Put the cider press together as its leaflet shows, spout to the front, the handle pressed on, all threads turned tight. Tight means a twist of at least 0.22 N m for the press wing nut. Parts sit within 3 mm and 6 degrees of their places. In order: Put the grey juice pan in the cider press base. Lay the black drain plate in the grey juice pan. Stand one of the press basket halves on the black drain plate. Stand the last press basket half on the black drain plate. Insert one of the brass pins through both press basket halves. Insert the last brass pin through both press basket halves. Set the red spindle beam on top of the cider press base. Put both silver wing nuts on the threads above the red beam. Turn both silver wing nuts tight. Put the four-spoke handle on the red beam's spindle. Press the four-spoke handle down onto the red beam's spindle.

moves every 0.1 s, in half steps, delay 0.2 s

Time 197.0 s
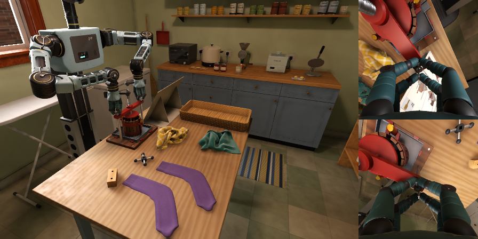C528 R411625512500600500489500401000t518491627i519504626m481509628r481496626e354568461 L435625566500600500462500593000t519507627i519494627m481495627r481507628e441541636

R499496502498536499500t500499500i500501500m500501500r500499500 L497494501500536500500t500501500i500499500m500499500r500501500
Rt500497500i500503500m500503500r500497500 L499494502500518500500t500503500i500497500m500497500r500503500
R499496502500508500500t500495500i500504500m500504500r500495500 Lt500504500i500495500m500495500r500504500
Rt500489502i500514503m500510501r500485503 Lt500513502i500487502m500486502r500511501
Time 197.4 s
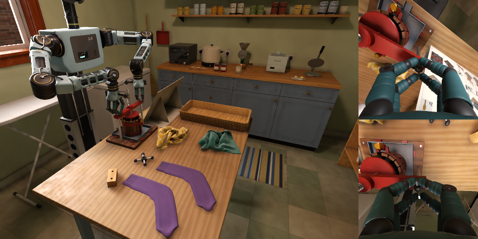C528 R411625512500600500462500407002t518488628i519506627m481512629r481494626e354569461 L435625566500600500489500599002t519509627i519491628m481493627r481511629e441540636

Rt500488503i500516504m500512502r500485504 Lt500512503i500485503m500486503r500514502
Rt500492503m500509502r500487504 Lt500510503i500489503m500488503r500511502
Ri500508502 Li500494502
Rm500502501r500496501 Lt500503501m500496501r500502501
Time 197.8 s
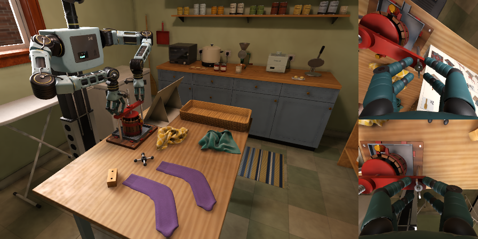C528 R411625512500600500461500408027t518477630i519520630m481522630r481480630e354569461 L435625566500600500490500599027t519522630i519478630m481480629r481522630e441540636

Rt500499500 Lm500498501
L497500501i500499500
L497502503
Lm500499500
hold
Ri500501500
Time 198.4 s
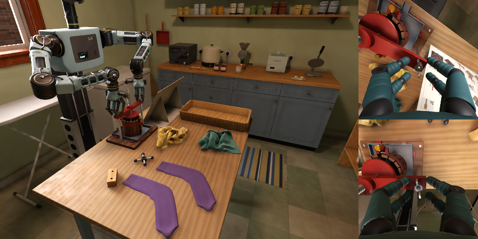C528 R411625512500600500461500408032t518475631i519524631m481524631r481476631e354569461 L435625566500600500490500599032t519524631i519476631m481476631r481524631e441540636

hold
hold
R497500501500460500500 L498498499500458500500e501498498
R497500501500418500500 L498498499500414500500
R498498499500382500500 L498498499500376500500
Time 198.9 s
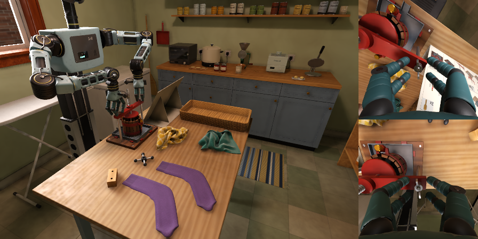C528 R411625512500600500464500407033t518475631i519524631m481524631r481476631e354569461 L435625566500600500487500599032t519524631i519476631m481475631r481524631e441540636

R498498499500368500500 L497498501500358500500
R498498499500362500500e508476490 L497500501500352500500
R497498501500360500500 L497500501500350500500
R497498501500360500500 L497500501500350500500e498512504
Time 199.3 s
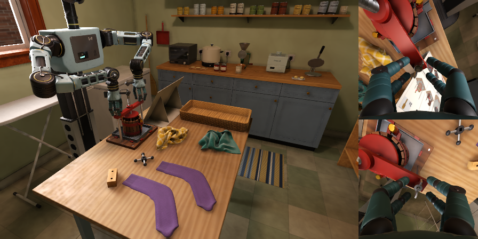C528 R411625512500600500526500404033t518475631i519524631m481524631r481476631e355566460 L435625566500600500428500569032t519524631i519476631m481475631r481524631e441541637

R497500501500360500500 L497498501500350500500
R497500501500360500500 L497498501500350500500
R497500501500360500500 L497498501500350500500
R497498501500360500500e509476495 L497500501501350498500
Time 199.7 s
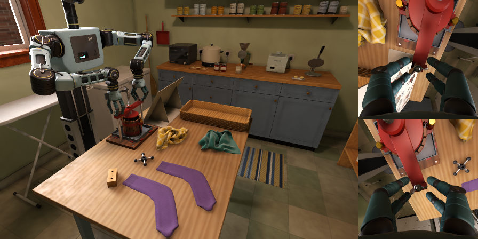C528 R411625512500600500589500454033t518475631i519524631m481524631r481476631e356563459 L435625566499600500401499488032t519524631i519476631m481475631r481524631e440543638

R499498502500360500500 L499498502501350498500
R499498502500360500500 L497500501500350500500e498508504
R497500501500358500500 L497500501500350500500
R497498501500358500500 L497498501500352500500
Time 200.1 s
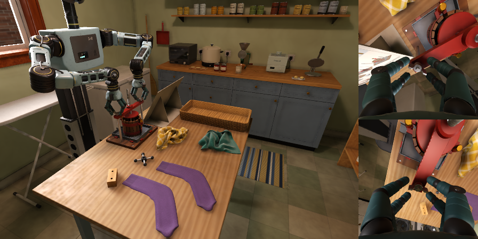C528 R411625512500600500599500517033t518475631i519524631m481524631r481476631e357560458 L435625566500600500431500427032t519524631i519476631m481475631r481524631e440546638

R498498499500366500500t500506500i500495500m500494500r500505500 L497498501500352500500
R498500499500396500500t500504499i500495499m500494499r500505499 L497498501500350500500
R497500501500434500500t500517494i500475491m500475490r500524491 L497500501500350500500
R497500501t500504500i500496500m500495500r500504500 L497500501502350501500
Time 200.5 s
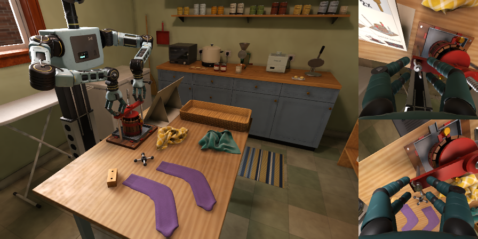C528 R411625512501600500564500577026t518479631i519522631m481521631r481479630e358557458 L435625566500600499502499400032t519524631i519476631m481475631r481524631e439548639

R497500501499486502500i500499502m500504502r500501502 L499500502502350501500e497514501
Rt500500501i500499501m500497500r500501501 L497500501502350501500
Rt500519491i500473485m500472484r500527485 L497498501500350500500
R497498501500500500500t500532479i500456464m500454463r500544464 L497498501500350500500
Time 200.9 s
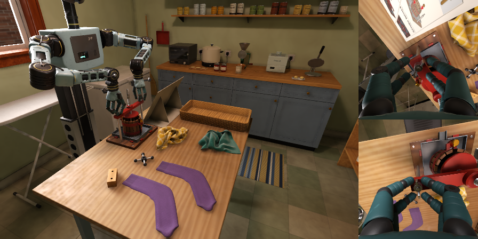C528 R411625512500600500552500585010t518486630i519512629m481513630r481488629e358557458 L435625566500600500579500439032t519524631i519476631m481475631r481524631e439550640

Rt500501500i500497499m500495498r500503499 L497500501500350500500
Rt500510495i500481489m500479488r500519489 L497498501502350501500e497512501
Rt500519489i500470478m500468476r500531477 L497500501502350501500
Rt500518490i500473481m500470480r500529480 L497498501502350501500
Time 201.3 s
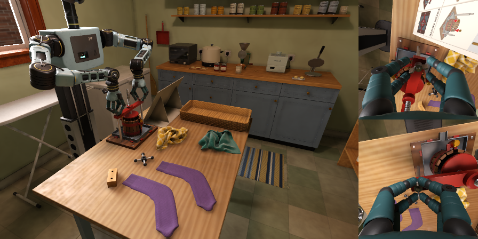C528 R411625512500600500552500585000t518491628i519506627m481508628r481494627e358557458 L435625566500600499599500512032t519524631i519476631m481475631r481524631e438553641

Rt500514493i500477485m500474484r500524484 L497500501500350500500
Rt500512494i500480488m500477486r500521487 L497498501500350500500
Rt500510495i500482490m500480488r500519489 L497500501500358500500t500495500i500506500m500505500r500494500
Rt500509496i500484491m500482489r500517490 L497500501500390500500t500496499i500506499m500505499r500494499
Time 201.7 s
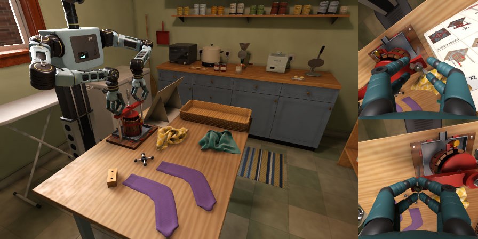C528 R411625512500600500553500585000t518491627i519505627m481508628r481494627e358557458 L435625566500600500569501573032t519524631i519476631m481475631r481524631e437555641

Rt500508497i500485492m500483491r500516491 L497502501500430500500t500484494i500525490m500525490r500475490
Rt501507497i500486493m500484492r500515492 Lt500496500i500504500m500504500r500495500
Ri500488494m500485493r500514493 L498500499500486500500t500499502i500497502m500501502r500503502
Rt500506498i500489494m500486493r500513494 Lt500502503m500496504r500509503
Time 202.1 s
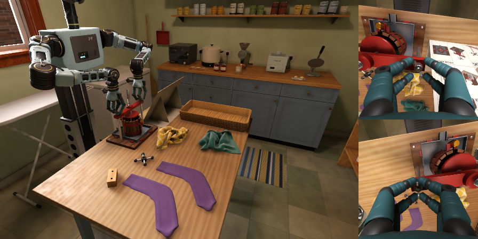C528 R411625512500600500553500585000t518491628i519506627m481508628r481494628e358557458 L435625566500600500527501596008t519513628i519489628m481490627r481511628e437558642

Rt500505498i500490495m500487494r500512494 Lt500498500i500503499m500502500r500496499
Rt500504498i500491495m500488494r500511494 Lt500482491i500530485m500527486r500470485
Rt500504499i500492496m500490495r500510495 Lt500499500i500503500m500500501r500497500
R497500501500508500500t500507497i500488493m500485492r500514492 L497498501500508500500t500494498i500509496m500510496r500491496
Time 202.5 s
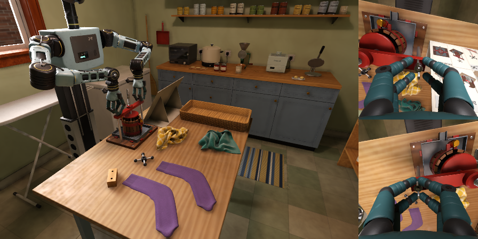C528 R411625512500600500553500585000t519490628i519506628m481508629r481493628e358557458 L435625566499600500525501597000t519509628i519493627m481493628r481508628e437558642

R497500501500546500500t500518490i500472481m500470479r500529479e500500500 L497498501500546500500t500483491i500525484m500527482r500474483e504488495
R497500501500590500500t500529479i500461462m500458459r500540460 L497500501500590500500t500470478i500540463m500541461r500459462
R497498501500626500500i500461462r500540460 L497498501501626498500t500471478i500540461m500540460r500459460
R497498501500644500500 L497498501498646499500t500472479
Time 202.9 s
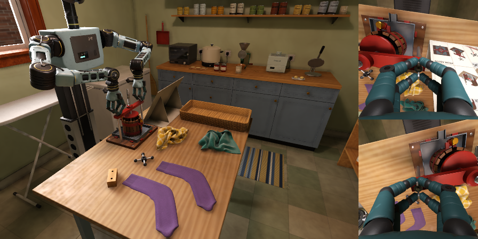C528 R411625512500600500566500575000t518491628i519505627m481508628r481494627e358557458 L435625566499600500541500591000t519507627i519494627m481494628r481508628e437557641

R497498501500652500500 L497498501498654499500t500473480
R497498501500656500500e494518504 L497498501498656499500e507478494
R497498501500656500500m500459459 L497498501498656499500
R497498501500656500500 L497498501501656498500
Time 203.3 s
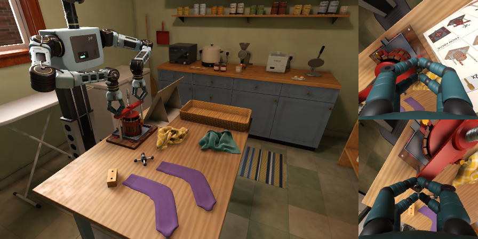C528 R411625512500600500600500508000t518492627i519505627m481507628r481494627e357561459 L435625566499600499593501536000t519507627i519494627m481495627r481508628e438554641

R497498501500656500500 L498498499501656498500
R497498501500656500500e493520506 L498498499500658500500
R497498501500656500500 L498496499498658499500
R497498501500656500500 L498496499498658499500
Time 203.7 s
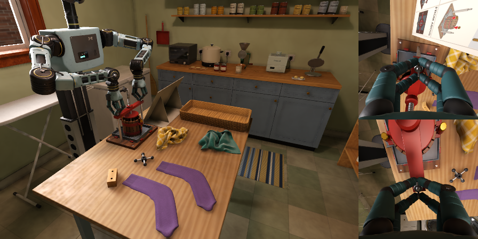C528 R411625512500600500574500432000t518492627i519505627m481507628r481495627e356564459 L435626566500600500590500457000t519507627i519494627m481495627r481508628e439551640

R497496501500656500500 L498496499498658499500e506478492
R497496501498652499500 L496496498498656499500
R497496503498626499500 L496496498500656500500
R497496503500596500500t500521487i500468474m500465472r500533472e498512506 L496496498500656500500
